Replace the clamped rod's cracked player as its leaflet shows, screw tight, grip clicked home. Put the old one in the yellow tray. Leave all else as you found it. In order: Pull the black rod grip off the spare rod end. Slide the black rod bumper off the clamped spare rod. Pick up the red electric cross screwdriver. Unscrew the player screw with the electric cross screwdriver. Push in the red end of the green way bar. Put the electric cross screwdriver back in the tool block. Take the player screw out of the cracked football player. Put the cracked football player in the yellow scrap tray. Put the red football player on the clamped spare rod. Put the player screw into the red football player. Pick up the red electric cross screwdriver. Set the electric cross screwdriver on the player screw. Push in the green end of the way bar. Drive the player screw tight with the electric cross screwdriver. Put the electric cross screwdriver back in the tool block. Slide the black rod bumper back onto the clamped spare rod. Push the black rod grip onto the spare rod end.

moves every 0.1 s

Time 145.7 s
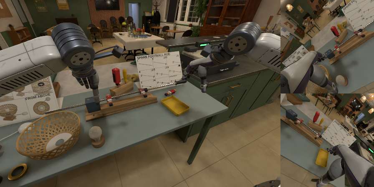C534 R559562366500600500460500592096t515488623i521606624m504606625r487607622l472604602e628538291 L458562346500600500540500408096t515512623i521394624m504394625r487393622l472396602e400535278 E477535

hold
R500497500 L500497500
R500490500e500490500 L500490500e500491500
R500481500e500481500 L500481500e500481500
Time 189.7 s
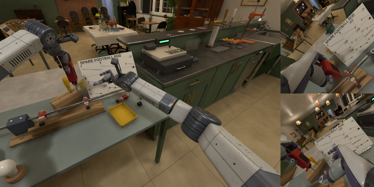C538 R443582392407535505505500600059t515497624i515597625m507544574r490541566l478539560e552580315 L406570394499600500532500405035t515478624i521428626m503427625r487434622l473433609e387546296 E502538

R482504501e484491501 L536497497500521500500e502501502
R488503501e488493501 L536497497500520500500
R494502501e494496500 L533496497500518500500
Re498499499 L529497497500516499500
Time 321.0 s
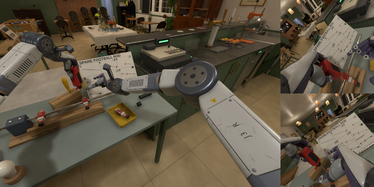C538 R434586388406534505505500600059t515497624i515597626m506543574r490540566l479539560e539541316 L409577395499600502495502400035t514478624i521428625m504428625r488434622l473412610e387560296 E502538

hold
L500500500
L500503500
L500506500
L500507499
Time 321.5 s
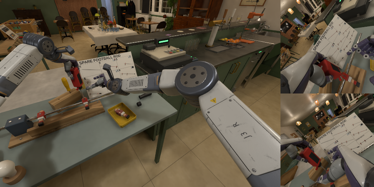C538 R434586388406534505505500600059t515497624i515597626m506543574r490540566l479539560e539541316 L409579395499600502495502400035t514478624i521428625m504428625r488434622l473412610e387561296 E502538

L500506499
L500508499
hold
hold
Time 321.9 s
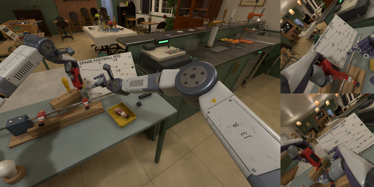C538 R434586388406534505505500600059t515497624i515597626m506543574r490540566l479539560e539541317 L409579395499600503495503400035t516479624i521428625m504428625r488434622l473412610e386561296 E502538

hold
L499508501499501500500
Lt500461485m501512496
L499509501
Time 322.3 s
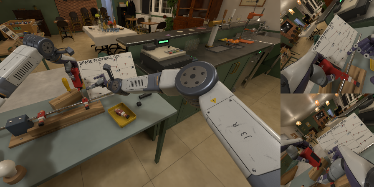C538 R434586388406534505505500600059t515497624i515597626m506543574r490540566l479539560e539541317 L409579395500600503495503400034t523479624i519428625m503431624r488434622l473412610e386561296 E502538

Lt494461485m501510497
hold
Lt486462485i502527491m501508497
Lt483462485m501506498
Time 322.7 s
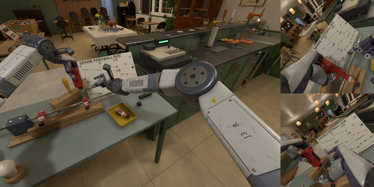C538 R434586388406534505505500600059t515497624i515597626m506543574r490540566l479539560e539541317 L408579395500600503497503400032t529478624i518427625m503433624r488434622l473412610e386561296 E502538

Lt482462485
L501508501
Lt481461484
L501509501
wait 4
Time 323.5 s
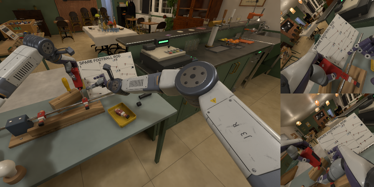C538 R434586388406534505505500600059t515497624i515597626m506543574r490540566l479539560e539541317 L408579395500600503497503400033t528478624i519427625m503433624r488434622l473412610e386562296 E502538

hold
hold
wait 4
Lm502508498
hold
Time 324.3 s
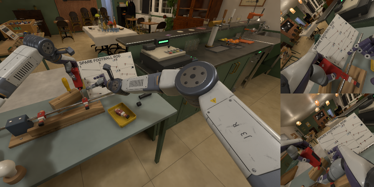C538 R434586388406534505505500600059t515497624i515597626m506543574r490540566l479539560e539541317 L408579395500600503497503400033t527478624i519427625m504432624r488434622l473412610e386562296 E502538

hold
R503502502500498499500t500512500i500490500 L500508501499502500500
R508503502500496497500 L500506501499501500500
R516504502500492495500t500511500i500491500 L500502501499500500500
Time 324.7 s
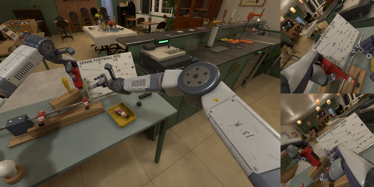C538 R436587388406535503503500600046t515505625i515589626m506543574r490540566l479539560e541542317 L409579395500600503498503400033t527478624i520427625m505432625r488434622l473412610e386561296 E502538

R522505501501488493500t500510500i500491500 L500498501499499501500
R528505501501486491500t500503500i500490500 L498490501499498501500
R531506501502485489500t500503500e535524505 L496481500500497500500
R529505501504487486500t500502500e528517502 L490474500501495500500i501527492m501508497
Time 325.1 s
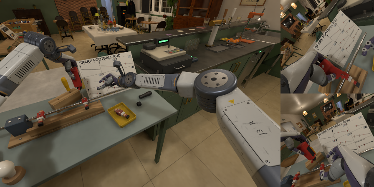C538 R447589387413547486484499599033t515512625i515578626m506543574r490540566l479539560e553548318 L408578394499600501505501400034t524478624i521427625m505431625r488434622l473412610e387560295 E502538

R525506501505489484500e515508501 L484468499502492500500t496460484i500525493m500510496
R519503499507492483500t500503500e503491500 L477466497502488501500
R515503497508493482500i500496499 L472467495503485501500
R513503498509494482500i500500499 L469491494500482501500
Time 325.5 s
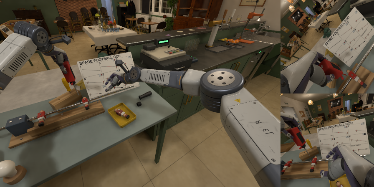C538 R454592388428567483473494596029t515515625i515575625m506543574r490540566l479539560e556548320 L399569395497600502523503403035t519478624i521426626m505428626r488434622l473412610e386556298 E502538

R511508503508495481500i500501500 L466502500500481501500
R510509506508495481500 L464504503499480501500
R511508504509495480500e490488499 L465501501499479502500
R513506501509495481500e494494499 L467497497500479502500
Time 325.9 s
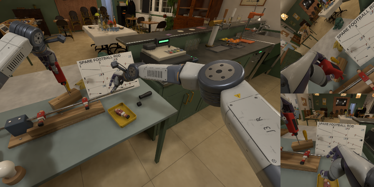C538 R460596389448584488464492593030t515516625i515578626m506543574r490540566l479539560e554541318 L385570394496600500548502412035t519478624i521426626m505428626r488434622l473412610e387555296 E502538

R512505499509495481500e495497499 L469496497500479502500
R512506501508494481500e495499499 L467500500500480502500
R511509503508494480500e493501500 L465504505500482502500
R511509503508495481500e495502500 L465509509500485502500
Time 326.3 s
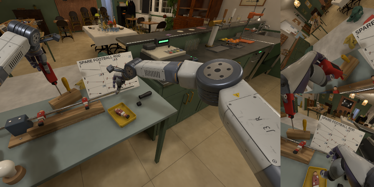C538 R464598390468595494457491590030t515516625i515578626m506543574r490540566l479539560e552540318 L374570394494600499567503425035t519478624i521426626m505428626r488434622l473412610e389553298 E502538

R510508501509495481500e496504500 L468512513500489501500
R510507500508495483500e496505500 L474515515500493501500t503461484i499526492
R509506501507496485500e497504499 L480517515
R507505501505497489500e497503500 L488515511
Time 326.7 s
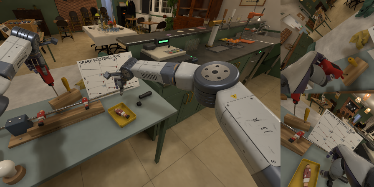C538 R469602392492600504449492585030t515516625i515578626m506543574r490540566l479539560e550542318 L362577400493600498574503433035t520478624i521426626m505429626r488434622l473412610e395551304 E502538

R504503501503498493500e498503500 L493510507
R502502499e500502500 L498504502
R501500499501500499500e500500500
hold
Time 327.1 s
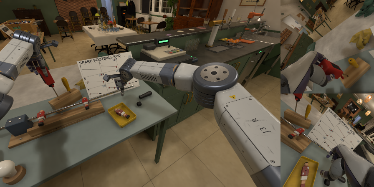C538 R470603392496600506447493585030t515516625i515578626m506543574r490540566l479539560e550543318 L361579401493600498574504433035t520478624i521426626m505429626r488434622l473412610e397551305 E502538

hold
L500499500
hold
hold
hold
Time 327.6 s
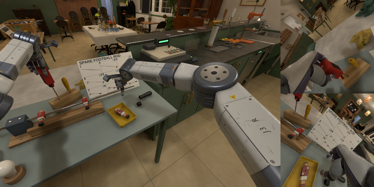C538 R470603392496600506447493585030t515516625i515578626m506543574r490540566l479539560e550543318 L361579401493600498574504433035t520478624i521426626m505429626r488434622l473412610e397551305 E502538

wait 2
L500500499
L501501499500499500500
L501503499499498500500
L501505499499498500500
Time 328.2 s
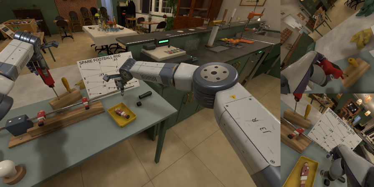C538 R470603392496600506447493585030t515516625i515578626m506543574r490540566l479539560e550543318 L361580401493600497575504434035t520478624i521426626m505429626r488434622l473412610e397551305 E502538

L501507499499498500500
L501511499500498500500
L500519499
L500528499t503461484
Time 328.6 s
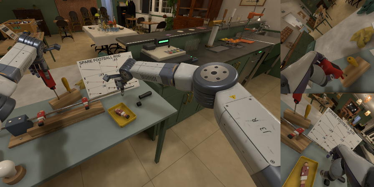C538 R470603392496600506447493585030t515516625i515578626m506543574r490540566l479539560e550543318 L362585401493600497576503436035t520478624i521426626m505429626r488434622l473412610e397554305 E502538

L500534499
L501533500
L500525500
L500514500
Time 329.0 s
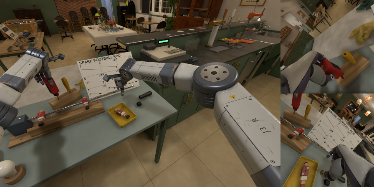C538 R470603392496600506447493585030t515516625i515578626m506543574r490540566l479539560e550543318 L362597400493600496576503436035t522478624i521426626m505429625r488434622l473412610e396560304 E502538

L500505499
hold
hold
L500498500
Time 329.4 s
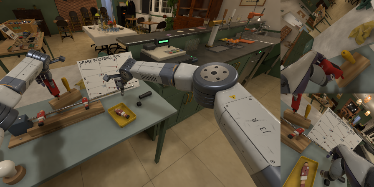C538 R470603392496600506447493585030t515516625i515578626m506543574r490540566l479539560e550543318 L362599400493600497576503436035t522478624i521426626m505429625r488434622l473412610e395561304 E502538

hold
hold
L501499500t500479494i500514497m500506498
Lt500501500i500501500m500501500
Lt500502500i500498500m500498500r500498500l500498499
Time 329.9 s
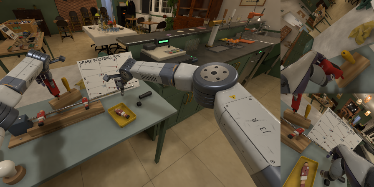C538 R470603392496600506447493585030t515516625i515578626m506543574r490540566l479539560e550543318 L362599401493600497576503436036t522479624i521426626m505429625r488434622l473412610e396561304 E502538

L500499499t500503500i500496500m500496500r500495500l500496499
Lt498509500i500490500m500489500r500488500l500490496
Lt496518500i500483499m500483500r500481500l499485494
Lt495513500i500490499m500488500l499489495
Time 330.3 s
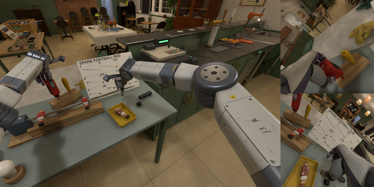C538 R470603392496600507447493585030t515516625i515578626m506543574r490540566l479539560e550543318 L362599401493600497576503436057t520489625i521415626m505418626r488422622l473404607e395561304 E502538

Lr500489500l499496498
Lt497500500i500501500l500502501
Li500501500l500504502
Ll500505502
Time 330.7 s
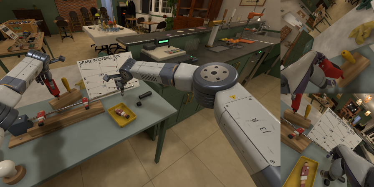C538 R470603392496600507447493585030t515516625i515578626m506543574r490540566l479539560e550543318 L362599400493600497576503436068t516495625i521411625m504412626r488412622l473403606e395561304 E502538

Ll500506502
hold
Ll500502501
L500495500l500502501
L500487500l500501501
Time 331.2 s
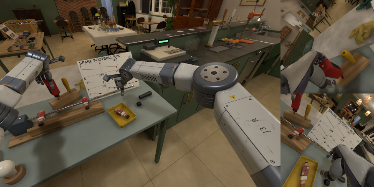C538 R470603392496600507447493585030t515516625i515578626m506543574r490540566l479539560e550543318 L361598400493600497576503436068t516495625i521412625m504412626r488411622l472409609e395561304 E502538

L501477499500501500500l500499500
L502469496499503501500l500499500
L504467491499506501500e487488491
L507470484499510502500e476493480
